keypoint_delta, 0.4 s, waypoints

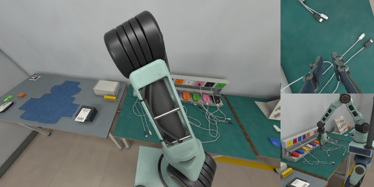R 86 633 388, 16 99 -4, -23 0 -97, 23. Base. Camera 770, 0 76 65, 100 0 0

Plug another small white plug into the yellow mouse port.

R504540420511500470473500490 B500500500
